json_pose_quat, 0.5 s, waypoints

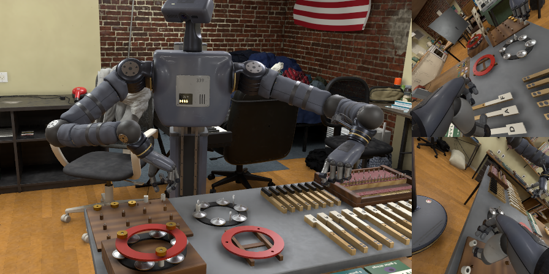R 374 -107 53, 0 0 -100, -10 99 0, 22, tips 15 29 124, 24 65 126, 6 65 125, -10 40 66, -22 40 60. L 559 385 132, 0 0 -100, -50 87 0, 31, tips 16 -15 107, 16 -79 108, 6 -44 74, -9 -40 66, -21 -39 59. Base. Camera 1655 -98 584, -96 9 -27, 9 100 3
{"right": {"position": [0.374, -0.107, 0.053], "rotation": [0.000, 0.052, -0.999, 0.000], "gripper": 0.022, "thumb": [0.015, 0.029, 0.124], "index": [0.024, 0.065, 0.126], "middle": [0.006, 0.065, 0.125], "ring": [-0.010, 0.040, 0.066], "little": [-0.022, 0.040, 0.060]}, "left": {"position": [0.559, 0.385, 0.132], "rotation": [0.001, -0.258, 0.966, -0.002], "gripper": 0.031, "thumb": [0.016, -0.015, 0.107], "index": [0.016, -0.079, 0.108], "middle": [0.006, -0.044, 0.074], "ring": [-0.009, -0.040, 0.066], "little": [-0.021, -0.039, 0.059]}, "base": [0.000, 0.000, 0.000]}

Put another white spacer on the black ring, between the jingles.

{"right": {"position": [0.374, -0.108, 0.031], "rotation": [0.000, 0.052, -0.999, 0.001], "little": [-0.021, 0.039, 0.059]}, "left": {"index": [0.015, -0.079, 0.108], "middle": [0.006, -0.043, 0.073], "little": [-0.021, -0.039, 0.060]}}
